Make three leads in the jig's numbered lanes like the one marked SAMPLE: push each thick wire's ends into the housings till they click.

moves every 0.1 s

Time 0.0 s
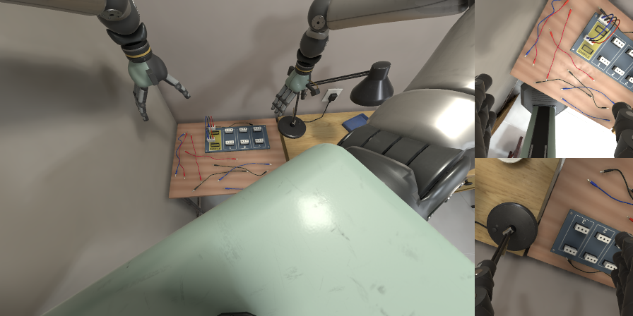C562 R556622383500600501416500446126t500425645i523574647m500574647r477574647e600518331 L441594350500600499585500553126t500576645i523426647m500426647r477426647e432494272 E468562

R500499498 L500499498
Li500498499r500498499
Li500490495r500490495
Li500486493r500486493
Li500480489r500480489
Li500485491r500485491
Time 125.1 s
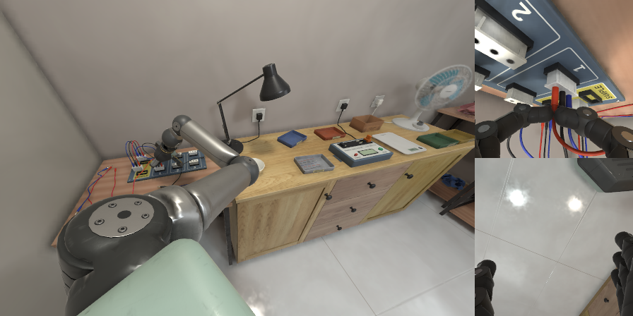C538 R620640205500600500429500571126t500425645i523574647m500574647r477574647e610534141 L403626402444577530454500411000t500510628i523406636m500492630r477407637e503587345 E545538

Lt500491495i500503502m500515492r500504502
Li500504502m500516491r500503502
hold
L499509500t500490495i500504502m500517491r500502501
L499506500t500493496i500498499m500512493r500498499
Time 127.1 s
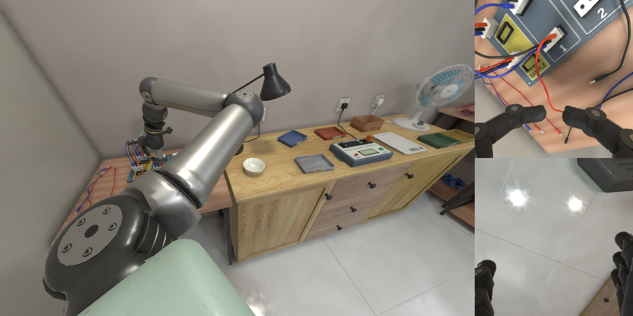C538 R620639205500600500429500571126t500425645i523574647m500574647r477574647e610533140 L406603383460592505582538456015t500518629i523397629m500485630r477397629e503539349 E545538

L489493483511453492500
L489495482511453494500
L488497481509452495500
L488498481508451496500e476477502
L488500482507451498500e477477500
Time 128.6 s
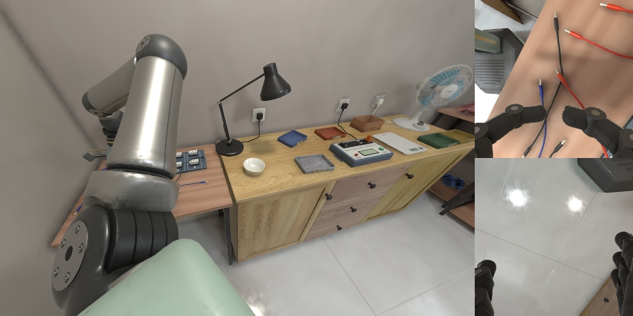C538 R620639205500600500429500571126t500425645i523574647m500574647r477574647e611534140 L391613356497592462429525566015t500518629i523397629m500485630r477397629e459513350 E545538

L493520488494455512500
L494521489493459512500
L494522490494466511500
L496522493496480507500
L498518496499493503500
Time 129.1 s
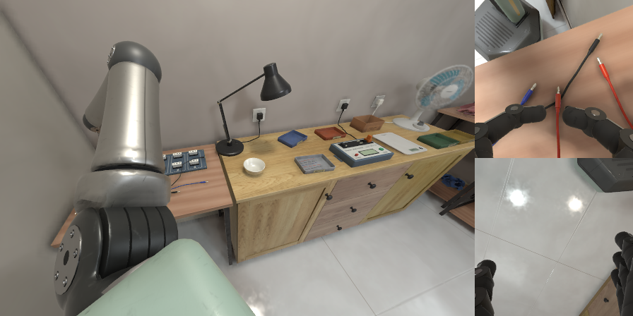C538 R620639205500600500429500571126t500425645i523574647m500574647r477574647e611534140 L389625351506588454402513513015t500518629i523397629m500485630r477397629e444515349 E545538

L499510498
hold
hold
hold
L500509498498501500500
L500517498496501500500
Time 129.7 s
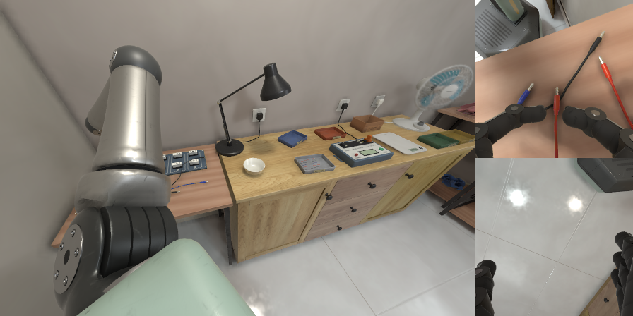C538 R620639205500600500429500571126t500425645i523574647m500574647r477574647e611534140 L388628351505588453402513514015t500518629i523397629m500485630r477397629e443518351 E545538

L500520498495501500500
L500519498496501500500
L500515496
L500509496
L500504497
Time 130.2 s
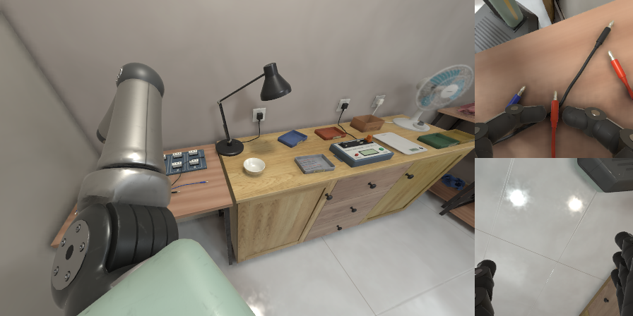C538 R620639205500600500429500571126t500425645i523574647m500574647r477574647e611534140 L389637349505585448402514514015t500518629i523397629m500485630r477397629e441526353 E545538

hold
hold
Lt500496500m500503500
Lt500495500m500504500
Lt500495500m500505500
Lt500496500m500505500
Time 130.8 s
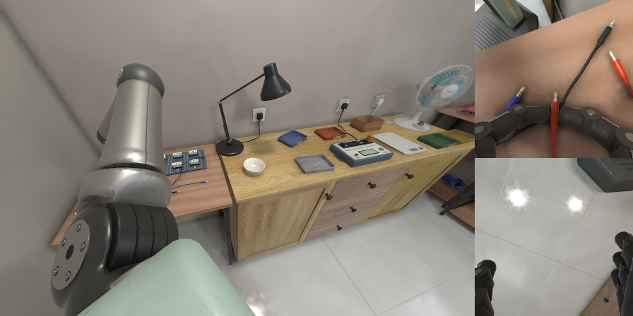C538 R620639205500600500429500571126t500425645i523574647m500574647r477574647e611534140 L388638349504585448402514514007t500513629i523397629m500489630r477397629e441526354 E545538

L500500499t500496500m500505500
Lt500496500m500505500
Lt500499498i500501501m500504498r500501501
Lt500494495i500505504m500512492r500505504
Lt500489491i500506505m500519485r500506505
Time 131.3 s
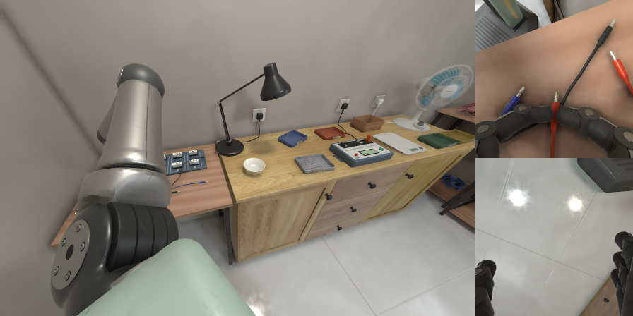C538 R620639205500600500429500571126t500425645i523574647m500574647r477574647e611534140 L389638349504585448402514514002t500512629i523400631m500492630r477400631e441526354 E545538

Lt500488491i500506505m500520485r500506505
L499495499t500486490i500506505m500522484r500506505
L499487499t500489493i500506505m500518488r500506505
L500481499t500493496i500507505m500512493r500507505
L501479499i500507504r500507504
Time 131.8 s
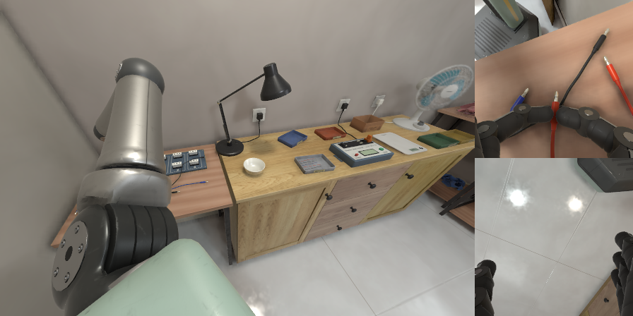C538 R620639205500600500429500571126t500425645i523574647m500574647r477574647e611534140 L388632349504585448402513514002t500511629i523409639m500492630r477409639e442523353 E545538

L500483499i500506504r500504503
Li500506503r500505503
L500498499i500506503r500505503
Li500504502r500502501
Li500504502r500501501
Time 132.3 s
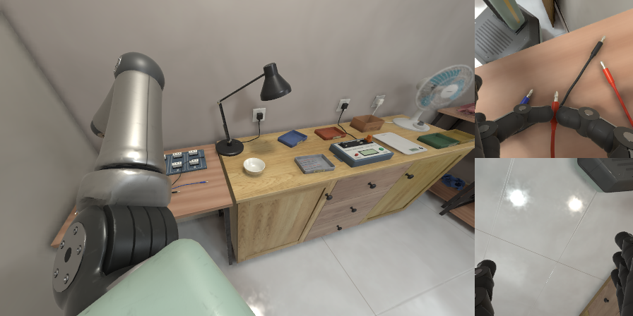C538 R620639205500600500429500571126t500425645i523574647m500574647r477574647e611534140 L389629349504585448402514514002t500511629i523417643m500492630r477415642e443520352 E545538

L501494501500505499500i500504502r500502501
L503484504502513496500r500501500
L506473508504522492500r500498499
L508464511505531489500i500502501r500500499
L510461514505538487500t500492495m500513492r500501500
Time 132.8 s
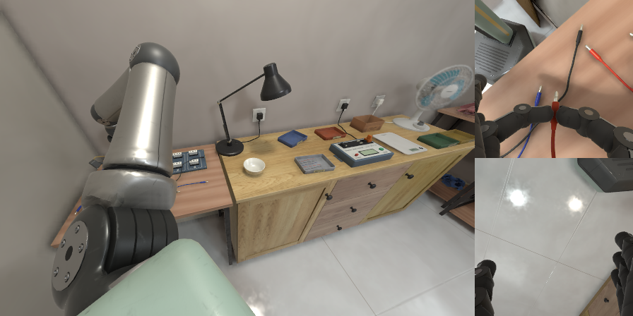C538 R620639205501600500429500571126t500425645i523574647m500574647r477574647e611534140 L391616354496588453417524551002t500511629i523421645m500492630r477416643e453516351 E545538

L511464516504542486500t500491494i500501500m500515490r500501500
L512468518503545486500t500489493m500517488r500503502
L513473519502547488500t500488492m500519486r500504502
L513476520501548489500t500486491m500521484
L514479520499549489500t500485490m500523482r500501500
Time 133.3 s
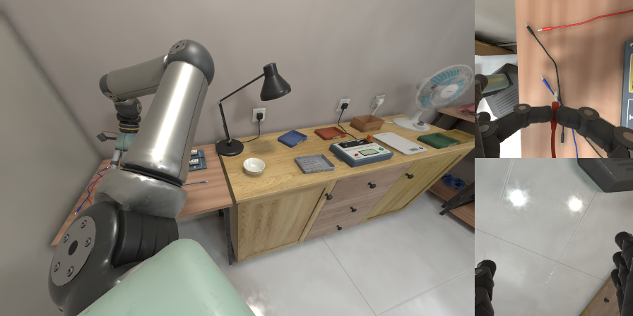C538 R620639205500600500429500571126t500425645i523574647m500574647r477574647e611534140 L398601365482592466493533594002t500511629i523422645m500492630r477420645e473515350 E545538

L514481519497549491500r500501500
L513483519496549493500r500502501
L513485520495549494500
L513486520494549495500e526511496
L513486520492548497500e525510495
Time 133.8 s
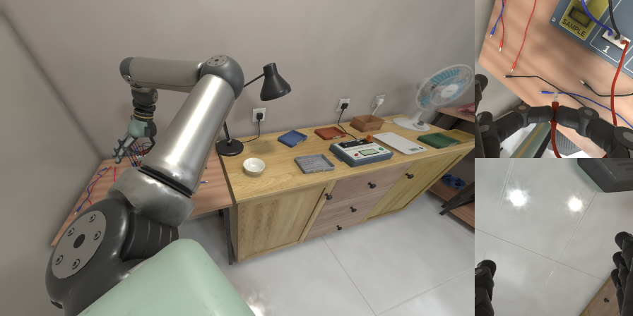C538 R620639205500600500429500571126t500425645i523574647m500574647r477574647e610534140 L406593376467593481573538557002t500511629i523422645m500492630r477422645e490521348 E545538

L513487521491548498500e524504491
L513489522489548500500e524506491
L512490521488547502500e522513494
L512491522487548503500
L513494523486547504500
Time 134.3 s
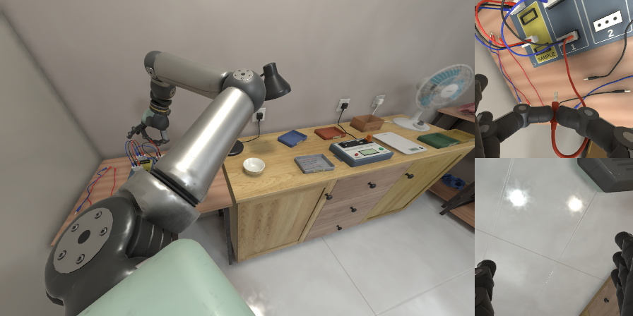C538 R620639205500600500429500571126t500425645i523574647m500574647r477574647e610533140 L413587389454589496585542468002t500511629i523422645m500492630r477422645e502527345 E545538

L511497525485546506500
L507502527484545507500
L502509531483544509500
L497516535482543510500
L491524537482539511500
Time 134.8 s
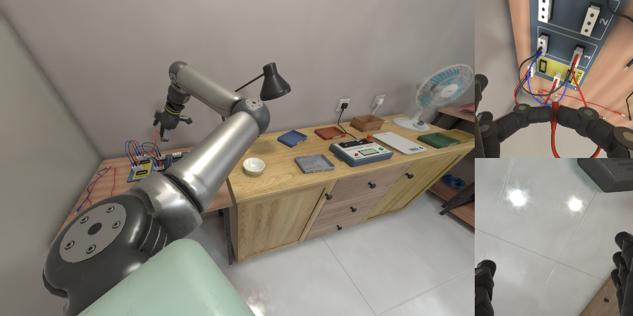C538 R620639205500600500429500571126t500425645i523574647m500574647r477574647e610533140 L415592407443582511524529407002t500511629i523422645m500492630r477422645e507543347 E545538

L486533539484535511500
L484541535486530510500
L486549529487526509500
L485550519490520507500
L480544508494512505500
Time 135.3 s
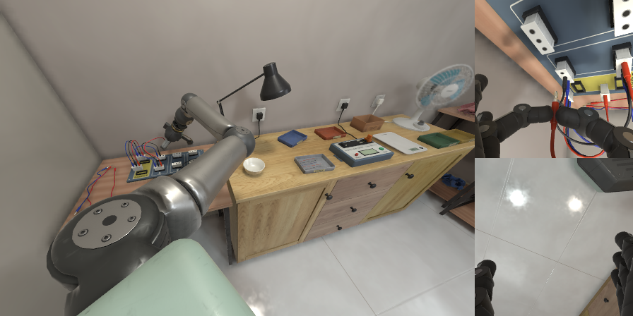C538 R620639205500600500429500571126t500425645i523574647m500574647r477574647e610533140 L407616422438576520474504404002t500511629i523422645m500492630r477422645e499565351 E545538

L477530501498505502500
L477516499t500487491i500501500m500522483
L482506499t500490494i500502501m500517488r500502500
Lt500494496i500503501m500512492
Li500501501
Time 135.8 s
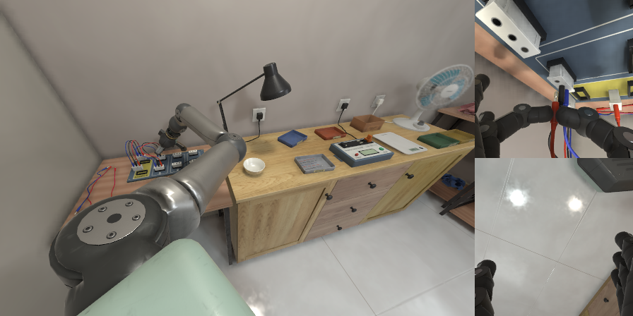C538 R620639205500600500429500571126t500425645i523574647m500574647r477574647e610533140 L399623422438575521472503404002t500511629i523424646m500492630r477424646e493572353 E545538

L500499499r500499500
Li500499500
L498501499
L498504499500500501500
L498507500
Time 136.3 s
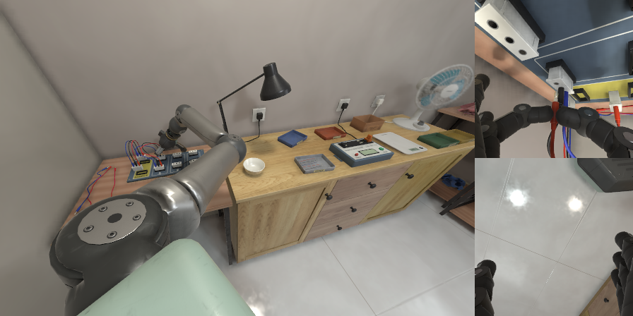C538 R620639205500600500429500571126t500425645i523574647m500574647r477574647e610533140 L398624422437575521472503404002t500511629i523424646m500492630r477423646e493573353 E545538

L499508500
L499508499
L500507499501500500500
L500506499
L500505499t500493496i500499499m500513492r500499499
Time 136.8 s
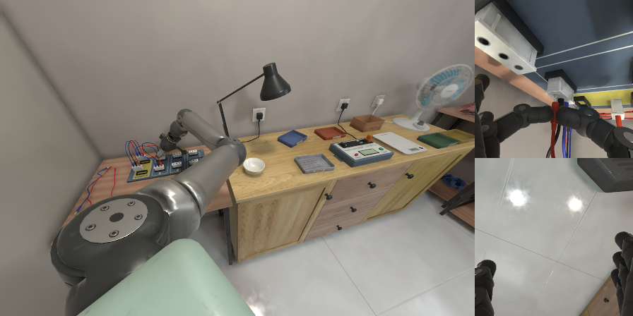C538 R620639205500600500429500571126t500425645i523574647m500574647r477574647e610533140 L398628423437574522472504404002t500511629i523424646m500492630r477423646e493575353 E545538

L500505499t500491495m500515490
Lt500489494m500518488
Lt500488493m500520486
Lt500487492m500522484
Lt500485490m500524481
L499502500t500492496m500513492
L499500499t500501500m500501500
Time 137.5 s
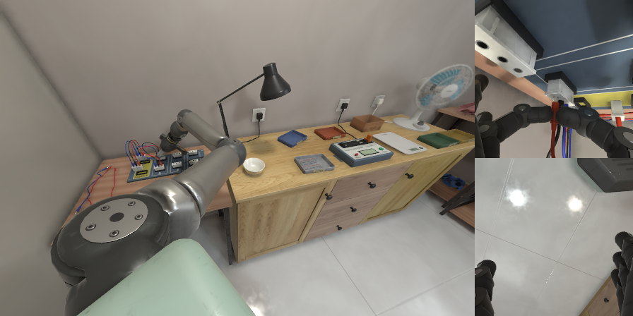C538 R620639205500600500429500571126t500425645i523574647m500574647r477574647e610533140 L398628423437574522472504404002t500511629i523423645m500492630r477422645e493576353 E545538

L500499499m500499500
Lt500501500
L500497500499500500500t500501500m500499500
L499493500498500499500t500502500i500498499m500498500r500498499
L497489499497500497500t500504500m500496500
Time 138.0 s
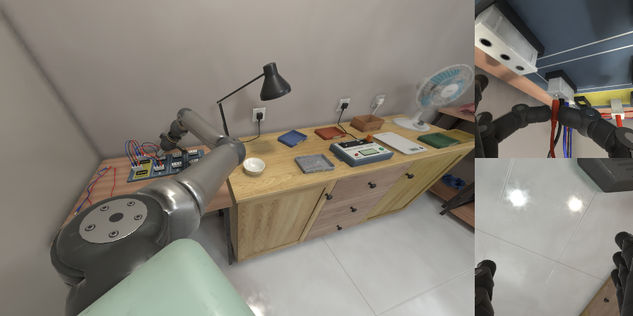C538 R620639205500600500429500571126t500425645i523574647m500574647r477574647e610533140 L398627422437575520472502404005t500513629i523422645m500490631r477422645e493574353 E545538

L496489499497500497500
L498492500498501498500t500502500i500496499r500497499
L499496500i500489494r500487493
Li500486492r500484490
Li500487491r500484490
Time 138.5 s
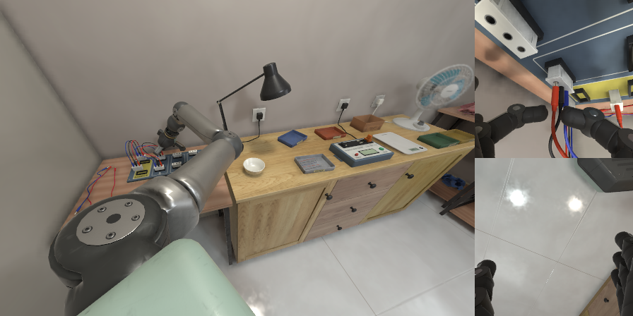C538 R620639205500600500429500571126t500425645i523574647m500574647r477574647e610533140 L398624423440578518471500404012t500516629i523412640m500487631r477411639e490571355 E545538

Lt500496500i500485489m500504500r500487490
Lt500495500m500505500
Lt500495500m500505500
Lt500496500m500505500
Lt500496500m500505500
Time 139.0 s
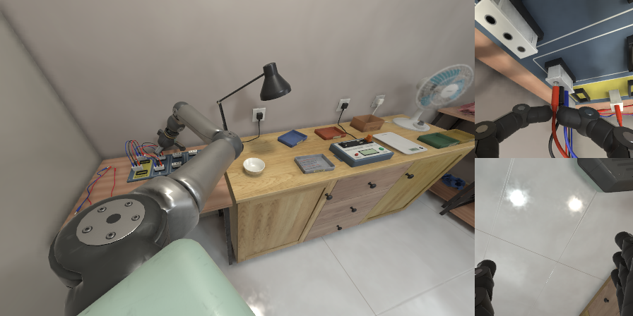C538 R620639205500600500429500571126t500425645i523574647m500574647r477574647e610533140 L398624423440578518471500404002t500511629i523398629m500491631r477402633e490571355 E545538

Lt500496500m500505500
Lt500497498i500500501m500506497
Lt500491493i500505504m500516489r500498499
Lt500485489i500506505m500524481r500502501
Lt500484488i500508507m500525480r500505504
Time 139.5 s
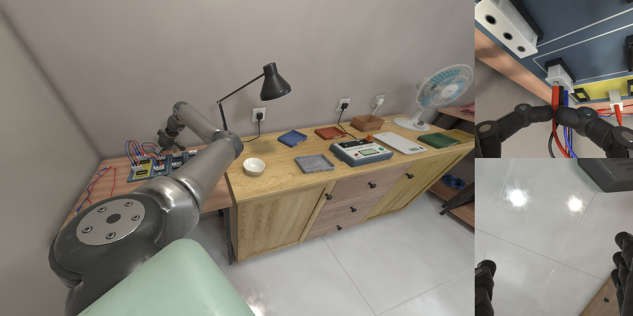C538 R620639205500600500429500571126t500425645i523574647m500574647r477574647e610533140 L398624423440578518471500404000t500510629i523401632m500492631r477401633e490571355 E545538

L500501499i500505504r500506505
L500502499t500487490i500504503m500521484r500507505
L501504499t500490493i500505503m500517488r500506504
L501506499t500488492m500520487r500505503
L501507500t500487491m500522485r500505503
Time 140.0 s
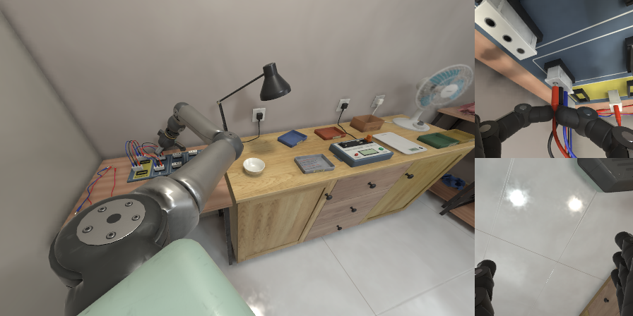C538 R620639205500600500429500571126t500425645i523574647m500574647r477574647e610533140 L398624423440577519471500404000t500510629i523411640m500492631r477411640e490571355 E545538

L500509500t500485489i500504502m500524482r500505503e500499501
L499510500t500484488i500505503m500526480r500505503e500500500
L499511500i500505503
L499512500i500504502
L498511500
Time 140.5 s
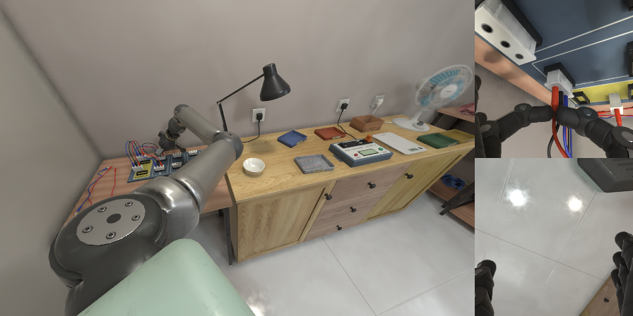C538 R620640205500600500429500571126t500425645i523574647m500574647r477574647e610534141 L398626423439577519471501404000t500510629i523417643m500492631r477417643e490571355 E545538

L499510500
Li500502501m500526480
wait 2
L499506500t500486490i500500499m500524483r500499499
L500503499t500491494i500490494m500515490r500491494
L501502499t500501498i500481488m500500497r500488492
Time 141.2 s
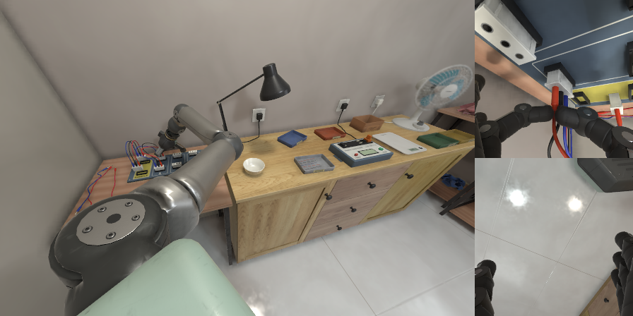C538 R620640205500600500429500571126t500425645i523574647m500574647r477574647e610534140 L398625423440578519471500404000t500510629i523418643m500492631r477415642e490571355 E545538

L504502498t500507499i500481488m500492499r500487491
L515498498t500508500i500486490m500491500r500487490
L524490497501498500500m500491501
L525478491505489498500t500503501m500497501
L519470483510478496500
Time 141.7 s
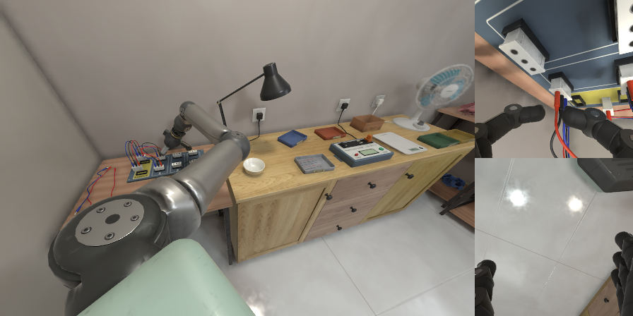C538 R620639205500600500429500571126t500425645i523574647m500574647r477574647e610533140 L407621420440578517478504403016t500517629i523398630m500483631r477398630e497568352 E545538

L509469478514467496500m500501500
L501471475517461496500
L497475474518458497500e502465501
L497479473518457499500
L497483471519457501500
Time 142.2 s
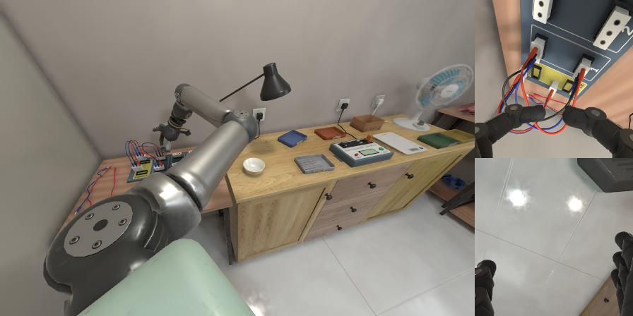C538 R620639205500600500429500571126t500425645i523574647m500574647r477574647e610534140 L408607407439579498546534418016t500518629i523399630m500484631r477398629e500551352 E545538

L497487470519457503500
L497491470519456505500
L496494469519457507500
L496496468519457509500e500484497
L496498468518457511500e499483497
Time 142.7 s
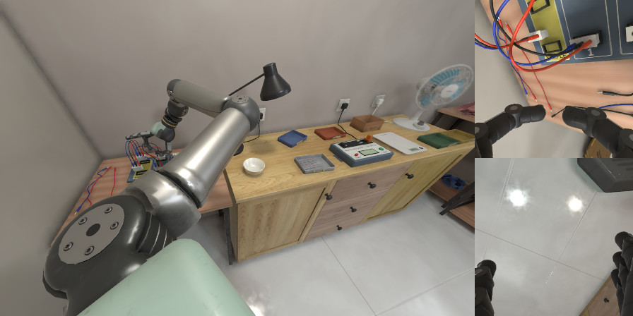C538 R620639205500600500429500571126t500425645i523574647m500574647r477574647e610533140 L407602392440577479580557483016t500518629i523399630m500484631r477398629e501541350 E545538

L496501469518458513500e500485497
L496503469518459515500
L497505469517460516500
L497508469516460518500
L496512471516460520500
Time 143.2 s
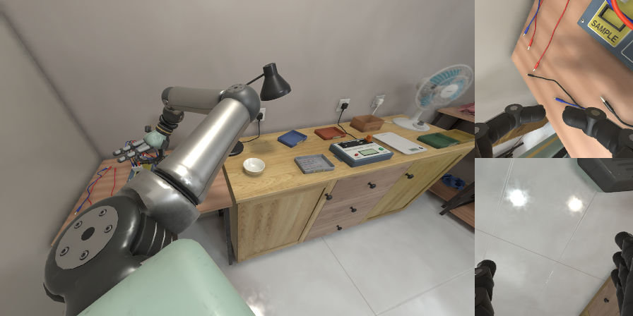C538 R620640205500600500429500571126t500425645i523574647m500574647r477574647e610534140 L405604373445571457537567564016t500518629i523399630m500484631r477398629e500535349 E545538

L496515472515461521500
L496519473515462523500
L497522476514463525500
L497525477514463527500
L497526479513466527500
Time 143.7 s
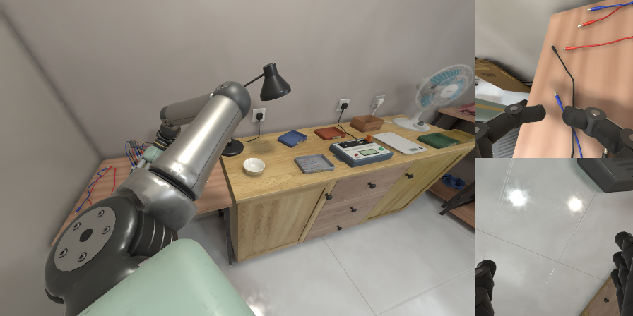C538 R620640205500600500429500571126t500425645i523574647m500574647r477574647e610534140 L404615358452563439456543579016t500518629i523399630m500484631r477398629e494535352 E545538

L497527480511470525500
L498527483508477521500
L498524489505486513500
L499520495502495505500
L500512497
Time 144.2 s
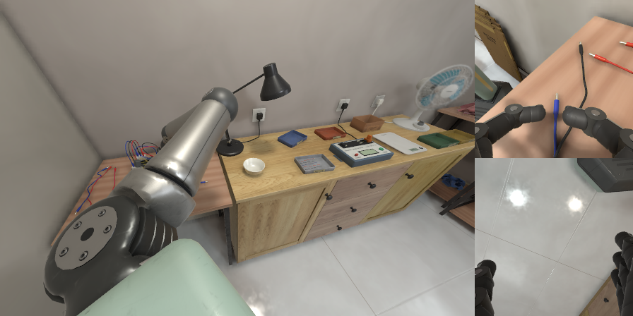C538 R620639205500600500429500571126t500425645i523574647m500574647r477574647e611534140 L403628351457557430421514560016t500518629i523399630m500484631r477398629e487540356 E545538

hold
hold
hold
L496506495501500499500
L493513491502501498500
